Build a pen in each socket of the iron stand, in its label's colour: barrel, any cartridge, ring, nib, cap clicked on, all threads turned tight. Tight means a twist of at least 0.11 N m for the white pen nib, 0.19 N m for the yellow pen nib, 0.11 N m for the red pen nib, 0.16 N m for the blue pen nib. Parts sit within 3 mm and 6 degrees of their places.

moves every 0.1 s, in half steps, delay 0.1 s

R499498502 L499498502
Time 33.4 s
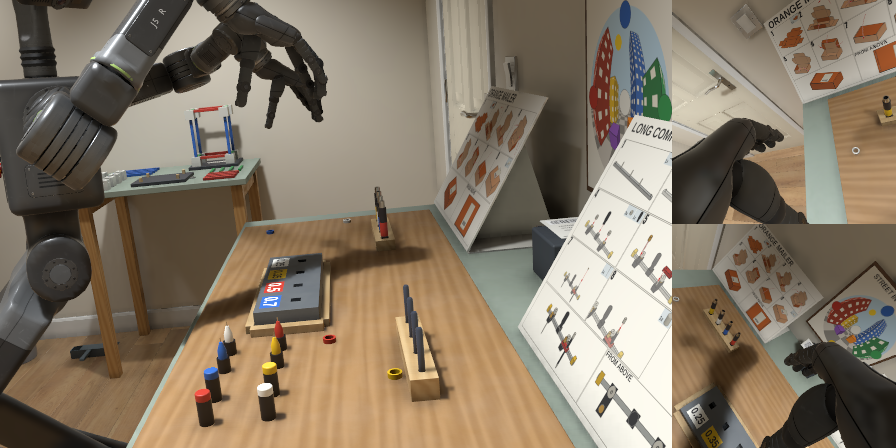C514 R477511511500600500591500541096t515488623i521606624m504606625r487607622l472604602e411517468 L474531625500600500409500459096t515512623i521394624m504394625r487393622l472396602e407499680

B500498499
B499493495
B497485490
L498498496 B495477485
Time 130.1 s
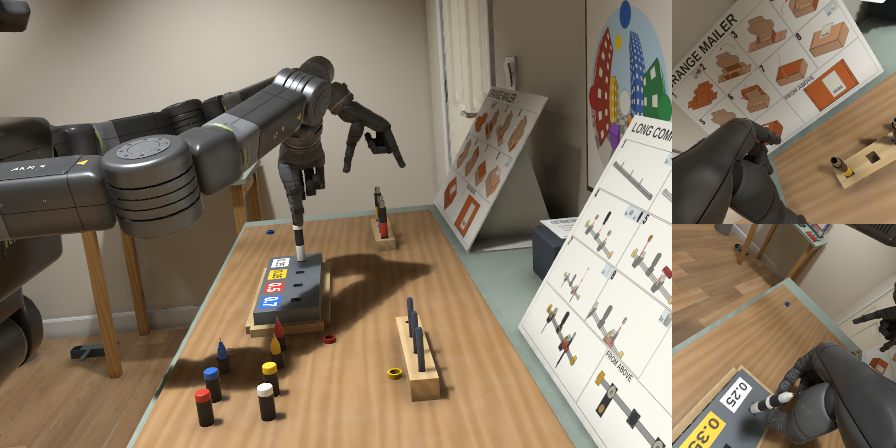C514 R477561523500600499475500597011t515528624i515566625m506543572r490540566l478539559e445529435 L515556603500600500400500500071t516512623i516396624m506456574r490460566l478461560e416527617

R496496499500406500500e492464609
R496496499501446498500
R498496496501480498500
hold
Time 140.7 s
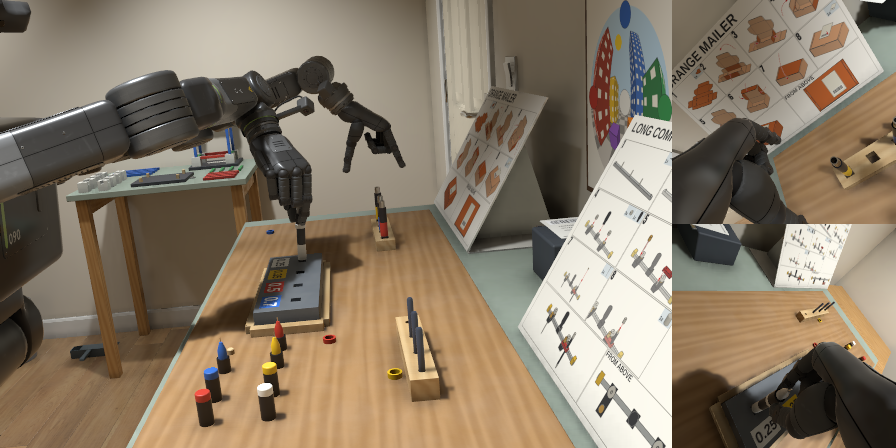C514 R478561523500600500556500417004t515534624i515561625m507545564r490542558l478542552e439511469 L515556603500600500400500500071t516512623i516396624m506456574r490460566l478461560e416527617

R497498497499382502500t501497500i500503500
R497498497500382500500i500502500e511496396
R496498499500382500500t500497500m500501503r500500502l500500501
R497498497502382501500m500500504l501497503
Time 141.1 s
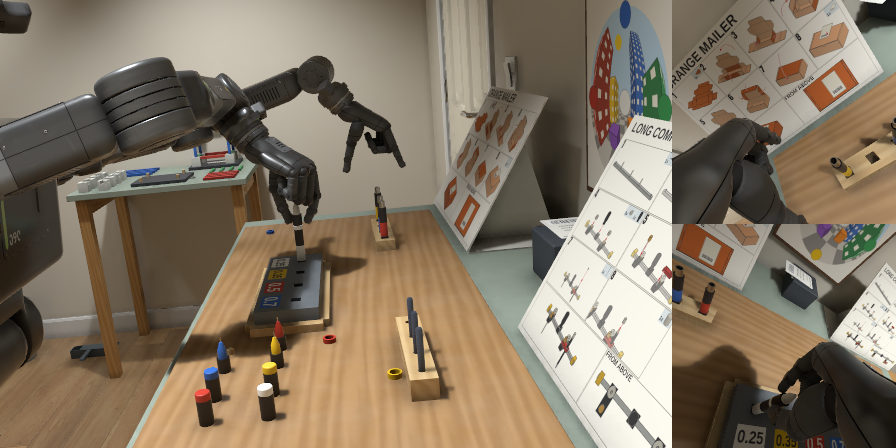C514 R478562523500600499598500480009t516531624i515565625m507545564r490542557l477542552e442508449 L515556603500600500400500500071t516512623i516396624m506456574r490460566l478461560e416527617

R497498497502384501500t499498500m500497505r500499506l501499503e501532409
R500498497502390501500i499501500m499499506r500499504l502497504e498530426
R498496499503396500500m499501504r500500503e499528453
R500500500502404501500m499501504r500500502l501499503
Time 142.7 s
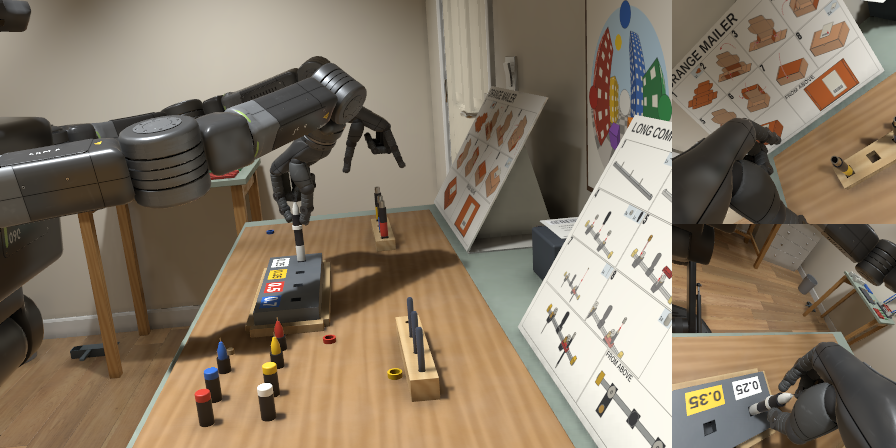C514 R477561523500600500429500571011t515528624i515566625m506543574r490540566l479539560e444524454 L515556603500600500400500500071t516512623i516396624m506456574r490460566l478461560e416527617

hold
hold
hold
R497498497500506500500t500504500i501495500
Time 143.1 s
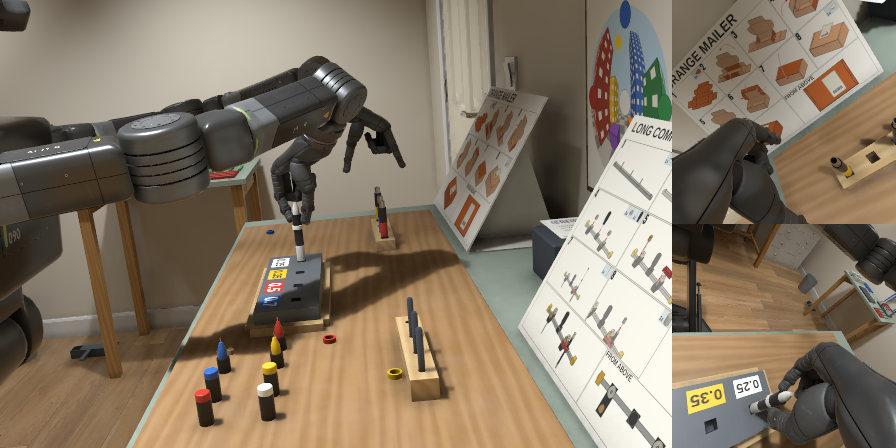C514 R477561523500600500429500571011t515528624i515566625m506543574r490540566l479539560e444523454 L515556603500600500400500500071t516512623i516396624m506456574r490460566l478461560e416527617

R497498497500512500500
R497498497500516500500t500504500i500495500e501494480
R497498497500516500500t500504500i500495500
R498498496500514500500t500504500i500495500
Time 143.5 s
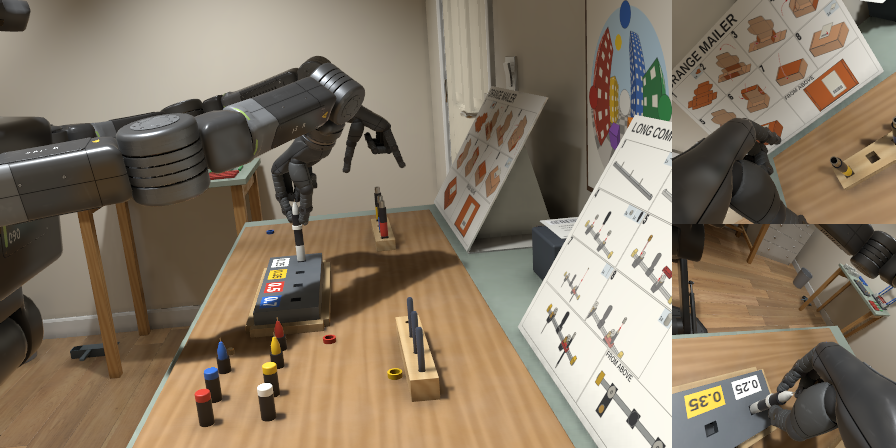C514 R477561523500600500434500575005t515532624i516561626m506543574r490540566l479539560e445523451 L515556603500600500400500500071t516512623i516396624m506456574r490460566l478461560e416527617

R498498499500520500500t501503499i501496499m500500499
R498498499498554499500t501507498i501492497m500500497r500500498l500500498
R498498496498590499500t502511496i502489495r500500497e497484405
R497498495501606498500t501511496i501491496m500500497l501500497
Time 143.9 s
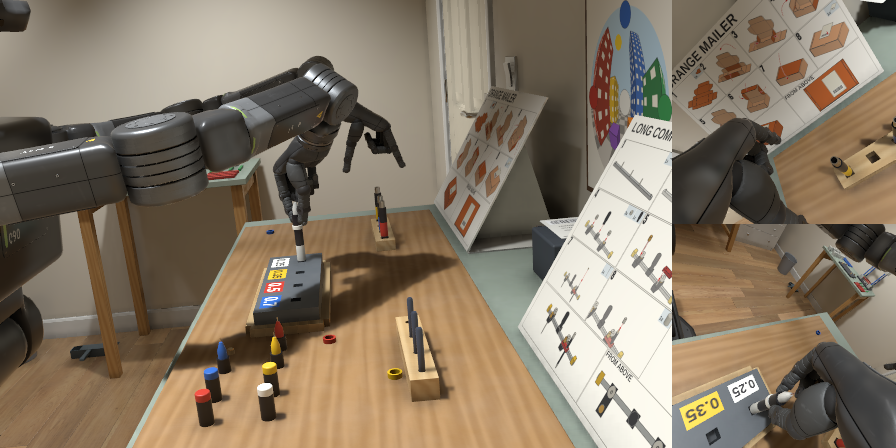C514 R478561523500600499451501587004t515532624i516559626m506544573r490540566l479539559e445523444 L515556603500600500400500500071t516512623i516396624m506456574r490460566l478461560e416527617

R495498496503604500500t502513497i502490497m500500497r500500497
R496496499503596500500t502512497m500500497r500500497l501500498e481434454
R497496500501590498500m500500497r500500497l500500498
R497498500501586498500
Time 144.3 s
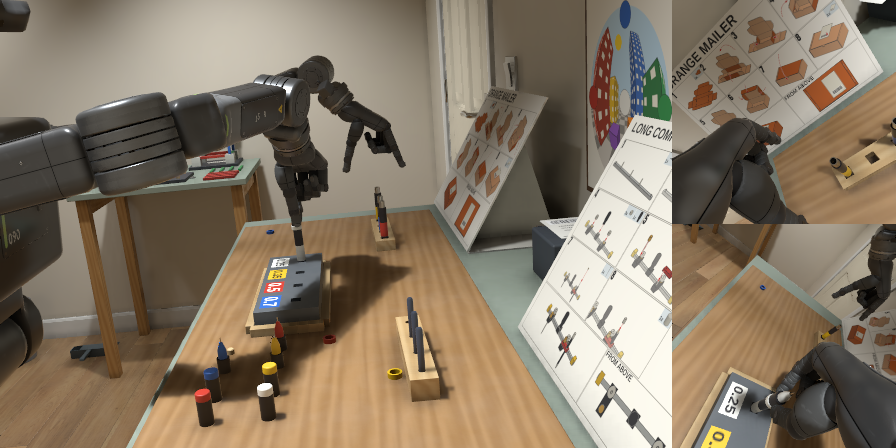C514 R477561523500600499521501598002t514534624i516559625m506544569r490540562l479539556e443514428 L515556603500600500400500500071t516512623i516396624m506456574r490460566l478461560e416527617

R497498500500586500500t503508498i500492498m500500497r500500497l500500498
R497498497502586501500t503506498i500493498m500500497l500501498e485444532
R498498499502592501500t504508498i501492497m500500497r500501498l500501498e496474543
R498498499500602500500t504510497i502490496m500500497l500501498
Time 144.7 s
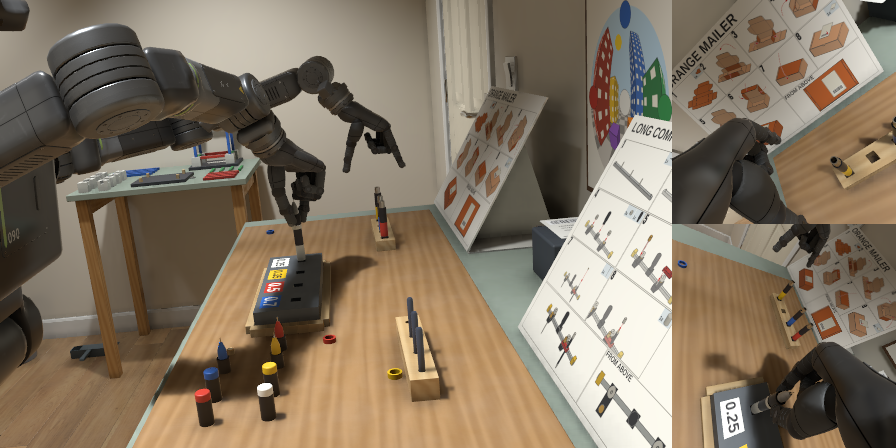C514 R477561523499600499572501569003t514533624i516559626m506544566r491540559l479540554e439499431 L515556603500600500400500500071t516512623i516396624m506456574r490460566l478461560e416527617

R498498499500610500500t503512497m500501498r499501499
R498498499500616497500r499501499l500501499
R497498500498618499500t503512496i501490497m500501499l500501499e510534600
R497496500500618500500r500501499e523582593
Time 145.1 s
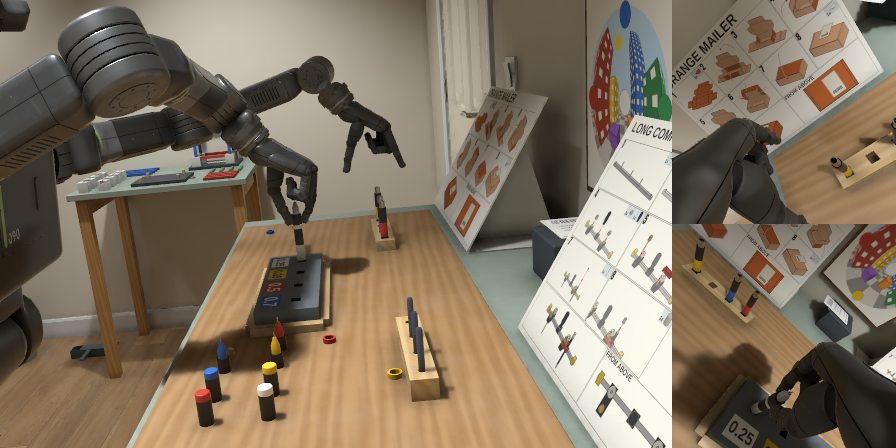C514 R478562523499600500600501502003t515533624i516558625m506545563r490541557l479541552e437494446 L515556603500600500400500500071t516512623i516396624m506456574r490460566l478461560e416527617

R497500497502618501500e515586594
R497500497500618503500
R494498498499600502500t503511497r500501499
R493498499499558502500
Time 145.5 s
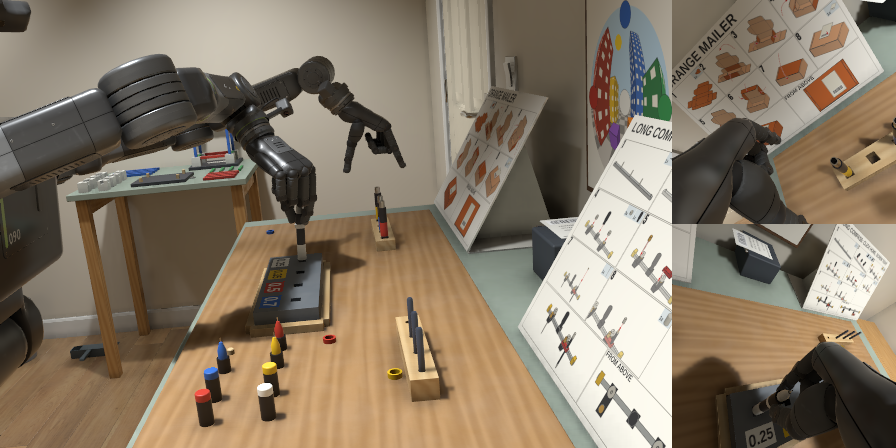C514 R478562523500600501570501428003t515534624i516559625m506545563r490542557l478542551e439508464 L515557603500600500400500500071t516512623i516396624m506456574r490460566l478461560e416527617

Rt503509498i502491497
Rt502506499i501494498
Rt502505499i501495499m500499502r500500501l500500501
Rm500499503r500500502l500499502
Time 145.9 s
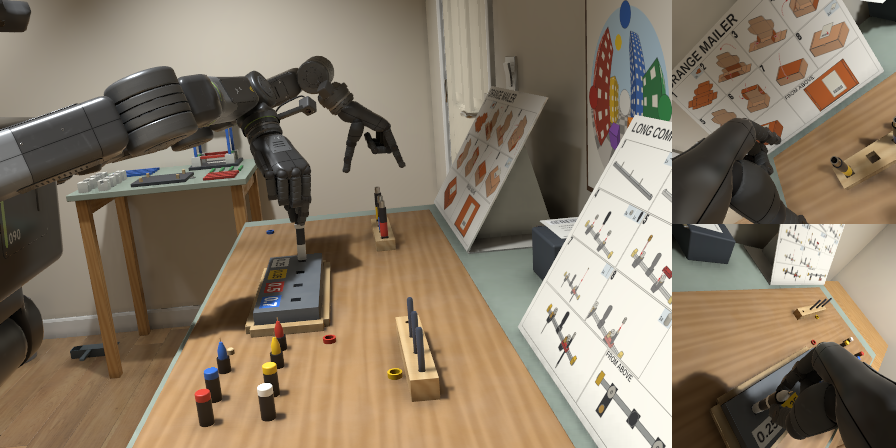C514 R477561523500600500549500413004t515533624i516559625m506545563r490543556l478542551e438510471 L515556603500600500400500500071t516512623i516396624m506456574r490460566l478461560e416527617

hold
Rm500500502r500499502l501499502
hold
R497500497
hold
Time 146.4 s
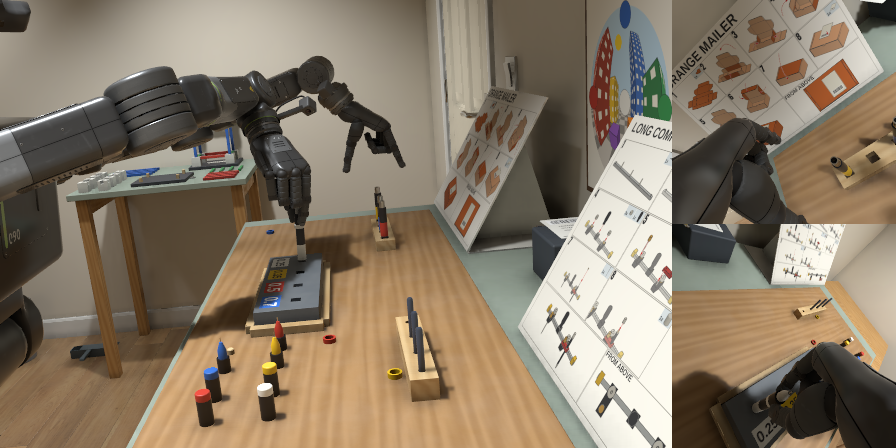C514 R477562523500600500550500413004t515533624i516559626m506544566r490541559l479540554e438510471 L515556603500600500400500500071t516512623i516396624m506456574r490460566l478461560e416527617

hold
R497498497
Rt501504499i500495499
R497498497500496500500t501502499i500498499
R497498497500488500500t500499500i500501500
R498498499500454500500t500499500
R498498499500414500500t500498500i500502500e514476429
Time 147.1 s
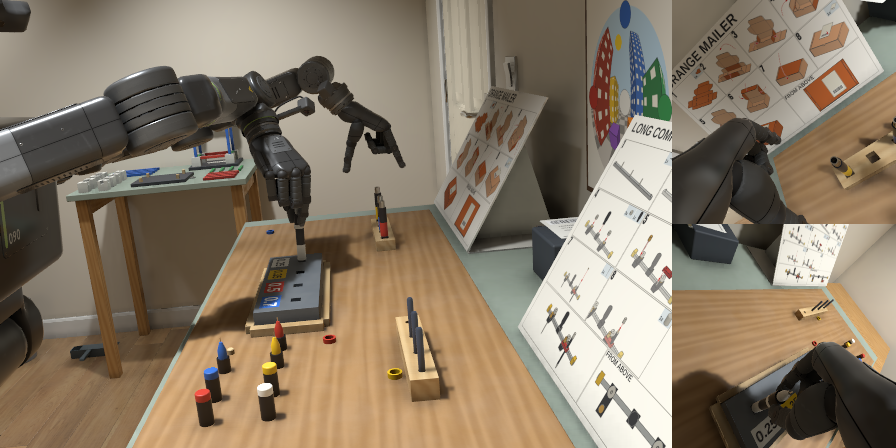C514 R477562523500600500553500415005t515533624i516560626m506544566r490541559l479540554e438510470 L515556603500600500400500500071t516512623i516396624m506456574r490460566l478461560e416527617

R497498497500388500500t500497500i500502500e519490403
R495498496502382501500t500495500i500505499
R497496497502380501500t500497500i499505499m500499503r500499503l500499502
R498500499500380500500m500498504r500498503l500499504
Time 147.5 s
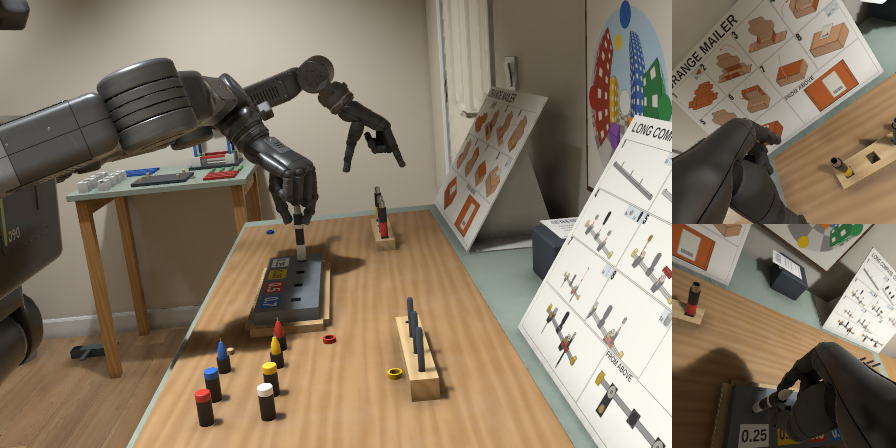C514 R477561523499600500595501469010t515529624i516563626m506544566r490541559l479540554e442508452 L515556603500600500400500500071t516512623i516396624m506456574r490460566l478461560e416526617

R498498499501382498500i499501500m500499504r500498503
R500498497503384500500i500499500m500499503r500499503l500500503
R498498496502392501500m500500502
R500498497502398501500m500500502r500500502l500500502
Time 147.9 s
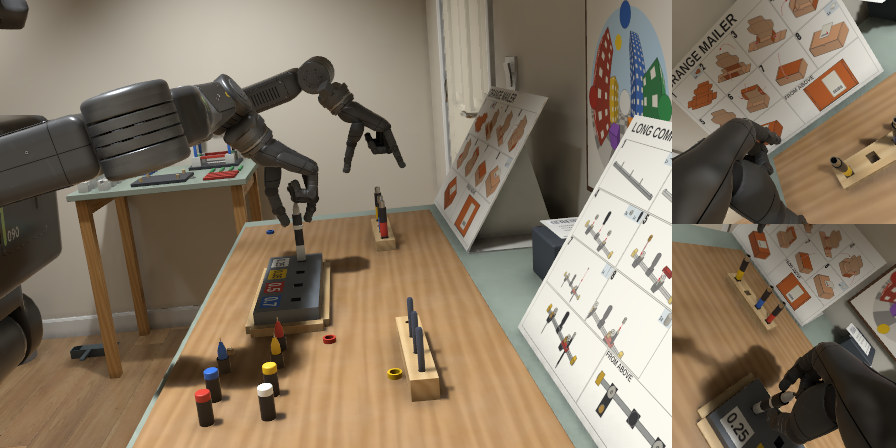C514 R477562523500600499587501550012t515528624i515567625m507543571r490539563l478539558e443514432 L515556603500600500400500500071t516512623i516396624m506456574r490460566l478461560e416527617

R498498499502404501500
R501498498502406501500m500501502r500501501
R498498499501408498500r500501501e508532522
R498498499501402498500
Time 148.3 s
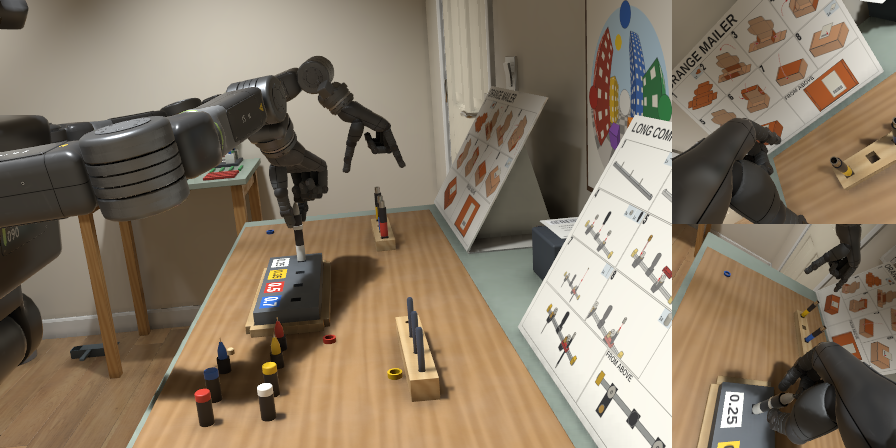C514 R477562523499600499536501593012t515528624i515566625m507543573r490539565l478539560e444523428 L515556603500600500400500500071t516512623i516396624m506456574r490460566l478461560e416526617

R500498497500398500500
R498498499500390500500
R496500499500390500500e501490614
R494498498500402500500e493464615
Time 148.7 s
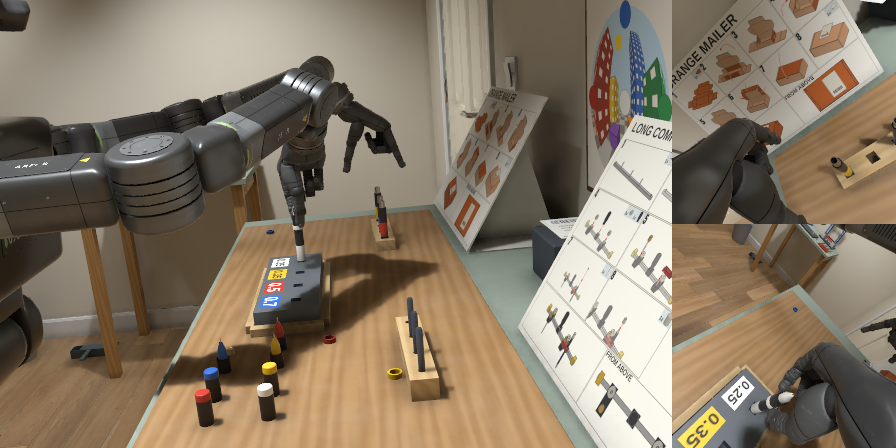C514 R478562523500600499466501594012t515528624i515566625m507543574r490540566l478539560e445528440 L515556603500600500400500500071t516512623i516396624m506456574r490460566l478461560e416527617

R497494497501442498500
hold
hold
R498500496500500500500
